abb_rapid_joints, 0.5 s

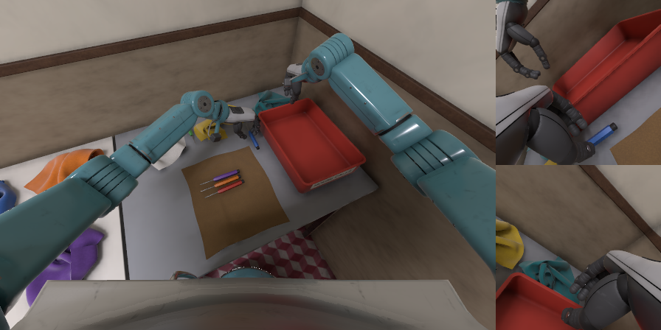R joints 66 20 -48 75 32 -70 29, 669 -139 153, 8 1 -100, 98 17 8, 23, tips 15 28 124, 21 66 126, 4 66 125. L joints 56 11 -49 63 68 -51 -37, 595 -4 54, 9 -19 -98, -43 88 -21, 21, tips 15 -29 124, 21 -65 125, 4 -64 126. Torso joints 293. Base. Head 0 57. Camera 143 0 555, 54 0 -84, 0 -100 0
T_ROB_R: MoveAbsJ [65.8,20.1,-48.0,75.5,32.2,-69.9,28.6], vmax, fine, tool0;
T_ROB_R: g_MoveTo 23.0;
T_ROB_R: Set_thumb [14.6,27.9,124.1];
T_ROB_R: Set_index [21.4,65.8,125.6];
T_ROB_R: Set_middle [3.7,66.0,125.4];
T_ROB_L: MoveAbsJ [56.4,11.1,-49.2,63.4,68.1,-51.2,-37.4], vmax, fine, tool0;
T_ROB_L: g_MoveTo 20.5;
T_ROB_L: Set_thumb [14.8,-29.2,124.3];
T_ROB_L: Set_index [21.4,-65.0,125.2];
T_ROB_L: Set_middle [4.0,-64.4,125.7];
Set_torso [293.1];
Set_base [0.0,0.0,0.0];
Set_head [0.0,57.3];

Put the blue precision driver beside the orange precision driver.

T_ROB_R: MoveAbsJ [65.8,20.1,-48.0,75.4,32.3,-69.9,28.5], vmax, fine, tool0;
T_ROB_R: g_MoveTo 23.1;
T_ROB_R: Set_thumb [14.8,28.6,124.1];
T_ROB_R: Set_index [21.3,65.8,125.6];
T_ROB_R: Set_middle [3.7,65.2,125.3];
T_ROB_L: MoveAbsJ [59.7,6.7,-47.4,51.4,76.2,-53.2,-52.3], vmax, fine, tool0;
T_ROB_L: g_MoveTo 20.1;
T_ROB_L: Set_thumb [14.8,-29.3,124.3];
T_ROB_L: Set_index [21.4,-64.6,125.2];
T_ROB_L: Set_middle [4.0,-64.5,125.7];
Set_base [-0.2,0.0,0.0];
